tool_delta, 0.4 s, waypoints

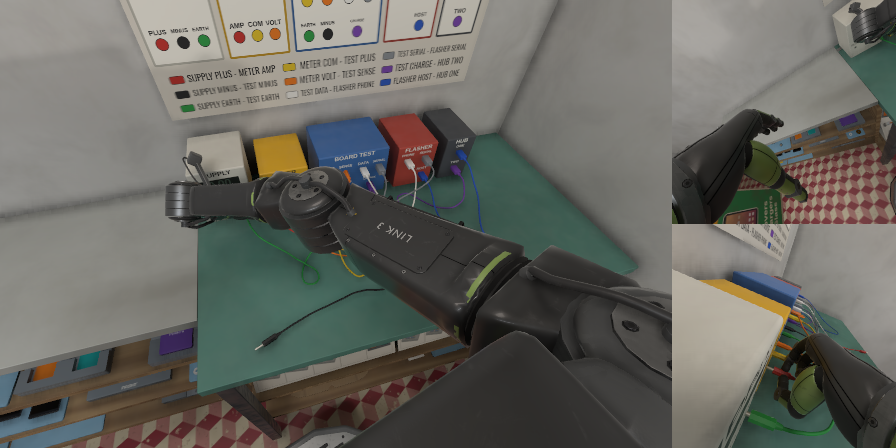R -136 539 508, 20 90 39, 92 -31 24, 0, tips 18 36 106, 19 55 108, 7 45 63, -10 43 55, -22 42 51. L -435 317 35, 1 100 0, 49 0 -87, 96, tips 15 12 123, 21 -106 124, 4 -106 125, -13 -107 122, -28 -104 102. Base. Head -29 49. Camera 575, 0 76 65, 100 0 0

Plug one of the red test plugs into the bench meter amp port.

R510500503500500500500t504519488i503483488m500500500r500500500l500500500 L501500500500499500500 B500500500 E496500
